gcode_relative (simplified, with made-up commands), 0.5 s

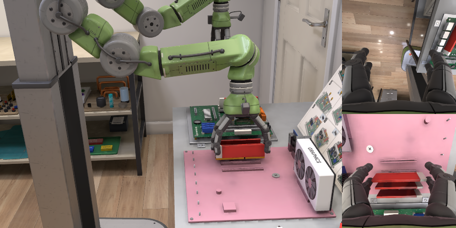R 468 -219 56, 1 -21 -98, -100 -7 1, 114, tips 18 -65 147, 18 65 147, -18 72 145, -18 -72 145. L 435 356 169, 0 0 -100, 13 -99 0, 126, tips 18 74 147, 18 -74 147, -18 -74 147, -18 74 147. Base. Camera 368 -1186 588, -8 91 -41, 100 7 -4

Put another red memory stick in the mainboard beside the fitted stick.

T1 G91 G1 X0.4 Y0.7 Z15.7 A0.0 B0.0 C0.0 S114.4
T1 M100 (middle) 0.0 -8.7 -0.9
T1 M100 (ring) 0.0 8.7 -0.9
